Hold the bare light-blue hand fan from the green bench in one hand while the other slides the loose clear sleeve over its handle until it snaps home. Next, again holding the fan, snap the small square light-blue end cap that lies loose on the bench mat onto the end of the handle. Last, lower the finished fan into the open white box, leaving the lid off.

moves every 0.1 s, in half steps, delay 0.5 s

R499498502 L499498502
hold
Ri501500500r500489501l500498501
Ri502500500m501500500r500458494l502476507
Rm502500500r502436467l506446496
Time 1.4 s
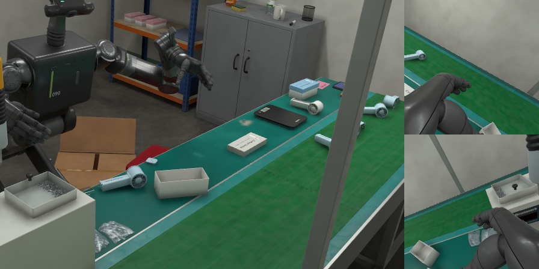C526 R402664585573552544550504414096t515488623i521606624m504606625r487607622l472604602e322708599 L511659689508554416400502491096t515512623i521394624m504394625r487393622l472396602e485693780

Rm502500500r503448447l507438468
Ri501500500r502475456l504461454
Rl502488462
hold
Ri500498501r500501495l501501494 Lr500501500
R502512504498498503500t500506501i500491501m500494500 L491508488505508496500t500494501i500506501m500506500r500506500l500504502
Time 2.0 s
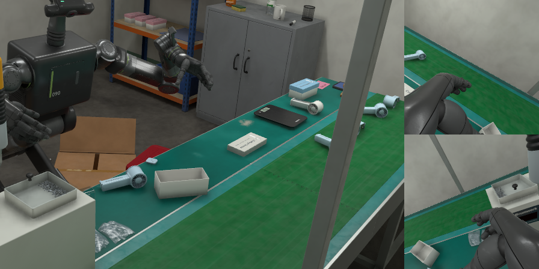C526 R402664585573552544550504414096t515488623i523605624m505606625r488551604l476564606e322708599 L511659689508554416400502491096t515512623i521394624m504394625r487393622l472396602e485693780

R507534508493496509500t500511501i500486501m500488500l500500499 L476524469513520493500t500489501i500511501m500512500r500512500l500509504
R510552510489494514500t500511501i500488500m500488500 L464536455517530491500t500492501i500512501m500512500r500512500
R510556510488494516500t500513500i500490499m500488500 L461540449519534489500t500494500i500505500m500505500r500505500
R510556510486494515500t500512500i500496500m500488500 L461538449519534489500t500499500i500499500r500504500l501503502
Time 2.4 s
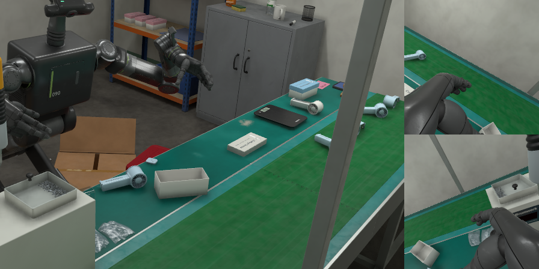C526 R402664585573552544550504414096t515488623i524605624m506606625r490539570l479539561e322708599 L511659689508554416400502491096t515512623i521394624m504394625r487393622l472396602e485693780

R510556510485494516500t500506500i500495500m500495500 L459538451521532489500t500486501i500505501m500503500r500502500
R509556512487494517500t500505500m500495500 L458538450521532489500t500497500i500502500m500503500
R509556512488494516500t500505500i500496500m500499500r500500499 L459540448521534489500t500488501i500506501m500503500
R510556513488494516500t501515499i500493500m500494499r500500497l500500498 L459540448519534489500t501477498i500512500m500507500
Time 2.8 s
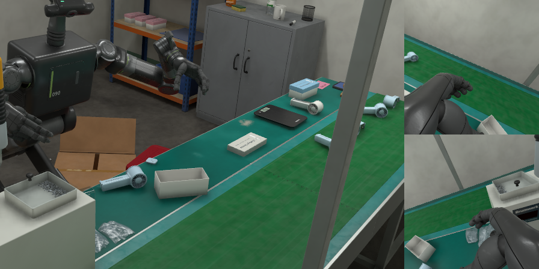C526 R404671587568560544552503415079t515499624i524591625m506595625r490540567l479539560e321711602 L506665683499561421400507506082t515503624i521406626m504405625r488405622l472404606e485694778

R511556511486492515500t500504500i500497500m500497500r500500499l501500500 L459540448519534489500t500504499i500499499m500501500
R511556511486494515500t500497500i500501500m501500500r500500501 L459540448520532490500m500499500
R510556513488494516500m500502500l500500501 L459538448521532489500i500492499
R510552513489494514500m500502500r500500501 L458538450520532487500
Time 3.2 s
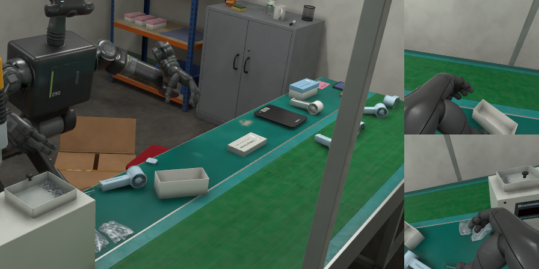C526 R405684588558571540556501417063t515508624i523585625m506586625r490540567l479539560e318713605 L497674673488572432405512530071t515495625i521409626m504408625r488407622l473406607e488695771

R509552512489494514500 L458540450519534489500t500502500
R511550511490496513500t500499500e497510513 L458540447520534490500
R511548511490496510500e500512513 L459538448520532490500
R511544511491496508500e500512513 L458540450519532489500
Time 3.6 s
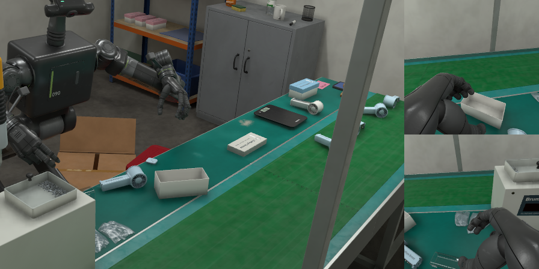C526 R407696590549580536559500420055t515513624i523582625m506583625r490540566l479539559e316715608 L489683662479582447416513553070t515494624i521410625m504409625r488407622l473406608e490696761

R510544513494496508500 L456546449520534487500
R510538513495498506500 L457550451519530489500
R510538513 L457560454517528491500
R510534513 L463566463512520494500
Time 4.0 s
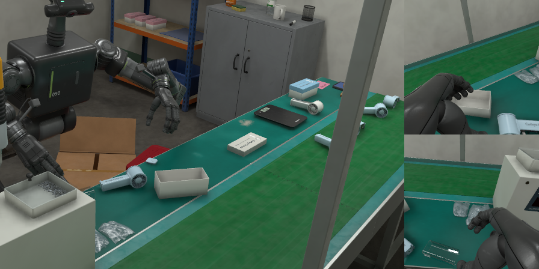C526 R409707592539586532562500422059t515510624i523584625m506584625r490540566l478539560e316716610 L480691652475590465432509572075t515498624i521408625m504408625r488407622l473406608e491696749

R513532513499500502500 L470566477506512495500
R510524510 L482550491502506497500
L491524498
hold
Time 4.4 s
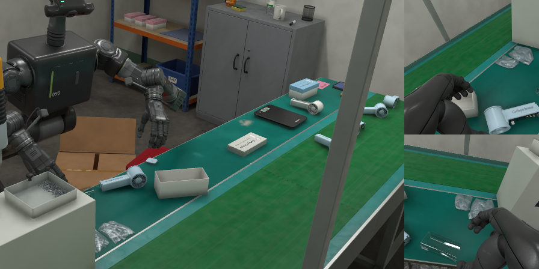C526 R411716594534589529564500423059t515510624i523584625m506584625r490540566l478539560e315718613 L472702642477596483450503586075t515498624i521408625m504408625r488407622l473406608e489697736

L499498502
hold
R500498503
hold
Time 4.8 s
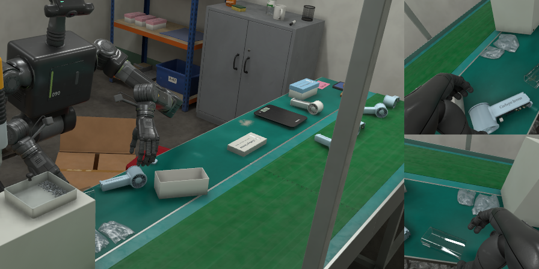C526 R413722596533590528564500423059t515510624i523584625m506584625r490540566l478539560e316720615 L467714638479597490458500591075t515498624i521408625m504408625r488407622l473406608e487701734

L501496506
hold
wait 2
R511510509 L505514504
R522524517498500499500 L509530505499498502500
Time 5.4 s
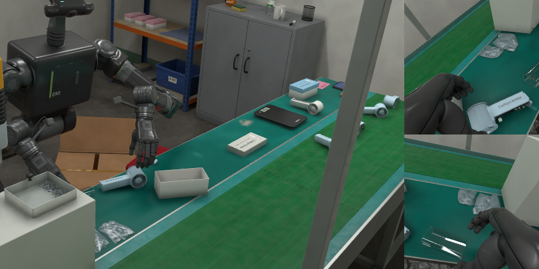C526 R413722596533590528564500423059t515510624i523584625m506584625r490540566l478539560e316720616 L466714638479597490457500590075t515498624i521408625m504408625r488407622l473406608e487701734

R527532521 L508542503
R523532520 L502536501
R518532516 L494534501
R515532514 L493532500
R511526511 L493528500
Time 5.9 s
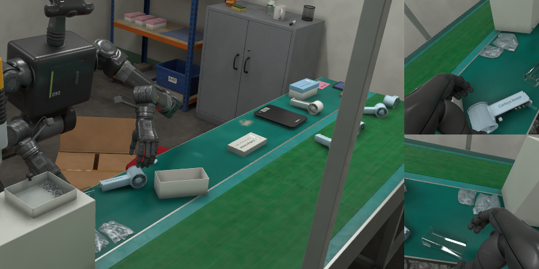C526 R415724597533590528564500423059t515510624i523584625m506584625r490540566l478539560e317722616 L467716638479597490457500590075t515498624i521408625m504408625r488407622l473406608e486702736

R508522509 L496520499
R504510505 L497510500
hold
hold
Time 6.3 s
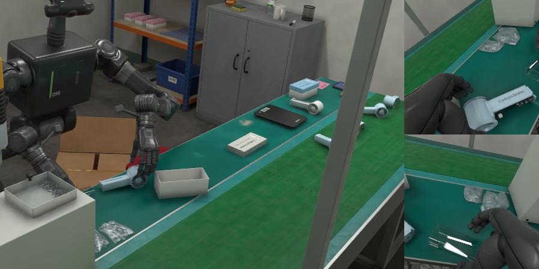C526 R419731600534590528564500423060t515510624i523584625m506584625r490540566l478539560e319725620 L467723638478597490457500590075t515498624i521408625m504408625r488407622l473406608e484706738

hold
hold
hold
R499496504
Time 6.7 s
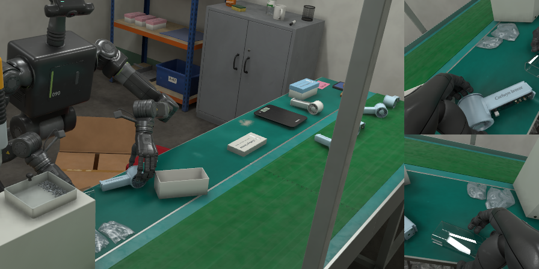C526 R421735601534590528564500423060t515510624i523584625m506584625r490540566l478539560e319726622 L466727638478597489457500590075t515498624i521408625m504408625r488407622l473406608e483707738

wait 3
Rt500505500i500495500m500495500 Lt500494500i500506500m500505500r500505500l500504502
hold
Rt500505500i500495500m500495500 Lt500494500i500506500m500505500r500505500
Rt500504500i500495500m500495500 Lt500495500i500506500m500505500r500505500l500506500
Rt500504500i500495500m500495500 Lt500495500i500505500m500505500r500505500l500505500
Rt500504500i500495500m500495500 Lt500495500i500505500m500505500r500505500l500505500
Rt500504500i500495500m500495500 Lt500496500i500505500m500505500r500505500l500505500
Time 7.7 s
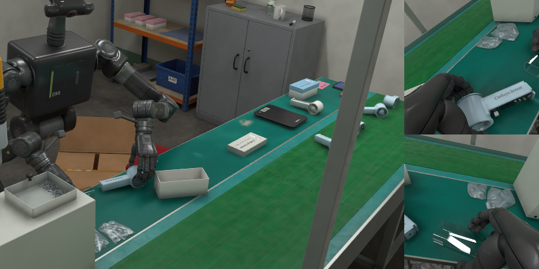C526 R421735601534590528564500423055t515512624i523582625m506582625r490540566l478539560e319726622 L466727638478597489457500590070t515496624i521411625m504411625r488410622l473408608e483707738

Rt500504500i500495500m500495500 Lt500496500i500500501m500505500r500505500l500505500
Rt500504500i500495500m500495500 Lt500501500i500499500m500502500r500505500l500505500
Rt500499500i501500500m500495500 Lt500493500i500504500r500505500
Rt500505499i500498499m500499499r500500499 Lt500484498i500508499m500502499r500502500
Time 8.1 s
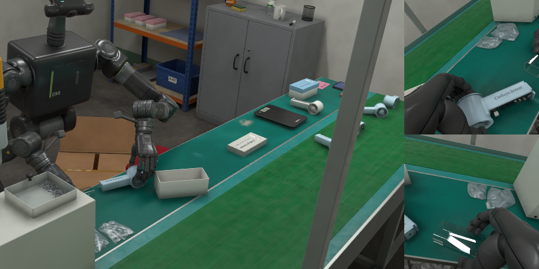C526 R421735601534590528564500423043t515517624i523575625m506575625r490540566l478539560e319726622 L466727638478597489457500590056t515489624i521418625m504417625r488417622l473416609e483707738

Rt501513497i499494498m500496498r500500497l501500498 Lt501477497i500511499m500504499r500502500
Rt501522495i499490498m500493497
Rm500492497r500500497l501501497 Lt500478497i500512499m500507499l500502500
R499488502i499490498m500491497r500500497 L499488502r500503499
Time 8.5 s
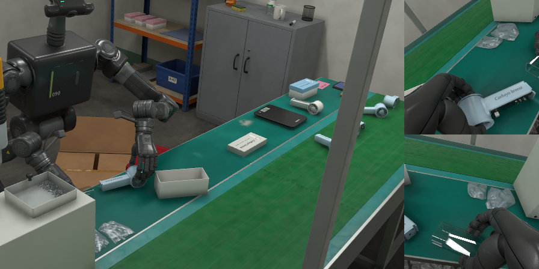C526 R421735601534590528564500423038t515518625i524571626m506571626r490540566l478539560e319726622 L466727638478597489457500590054t516489624i521419626m504420626r488421622l473422609e483707738

R499470502i499489498r500500497l501500498 L499472502i499512498l500502500
R503454500r500500497l500500498 L503454500t500479496e514476488
R506450499499500502500r500500497l500500498 L507450498500498500500e515472487
R514448495498498503500 L512450494499496502500
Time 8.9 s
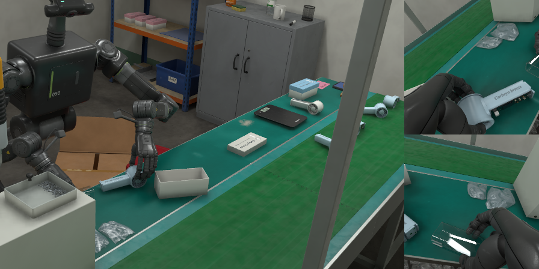C526 R421735601534590528564500423035t515521624i524571625m506571625r490540564l479539558e319726622 L466727638478597489457500590051t516486624i521420626m504420625r487421622l473422609e483707738

R526446492496496505500t503520496r500501497l500501498 L519456489499496502500
R537448485495494506500 L528460484498494503500
R545448481494494508500 L533464480498492503500
R546450480493494509500r500501499l500501498 L533468480498492503500
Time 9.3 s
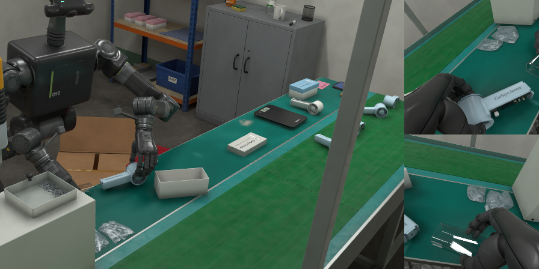C526 R421729601534590528564500423035t515521624i524570625m507571625r490540561l479540555e322725618 L467722637478597489457500590051t516486625i520421625m504421625r487421621l473424609e485703736

R549448482493494509500 L534466478498492503500
R549456489494494508500 L536468480498492503500
R548466499494494505500r499501499 L537468478499490502500
R538478507 L528474484499492502500
